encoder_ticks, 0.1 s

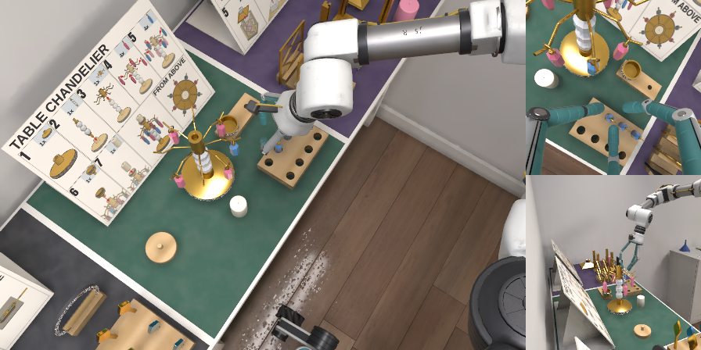R joints 68 88 -88 114 -113 55 -60, 446 -413 166, 35 -2 -94, 6 -100 4, 29, tips 0 -21 199, 19 10 200, -18 11 199. Torso joints 496. Base. Camera 227 -51 1078, 19 -28 -94, -84 -54 -1
2821,3046,1050,3348,767,2677,1365,29,0,-21,199,19,10,200,-18,11,199,496,0,0,2048

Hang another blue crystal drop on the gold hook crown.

2768,3038,1022,3355,628,2634,1655,30,0,-21,199,18,11,200,-18,11,199,496,0,0,2048
